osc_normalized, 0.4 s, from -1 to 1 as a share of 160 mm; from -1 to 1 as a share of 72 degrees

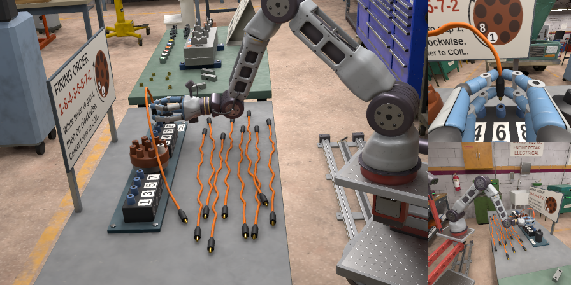R 514 -705 136, 54 -84 -3, -84 -54 -1, 4, tips 19 -9 146, 18 11 146, -18 14 146, -18 -12 146. Base. Camera 1684 408 773, -72 -54 -43, -57 82 -8

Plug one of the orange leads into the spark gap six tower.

[0.004, 0.007, -0.079, 0.000, 0.001, -0.007, 1.00, 0.000, 0.000, 0.000, 0.000, 0.000, 0.000, 0.000, 0.000, 0.000, 0.000, 0.000, 0.000, 0.000, 0.000, 0.000]
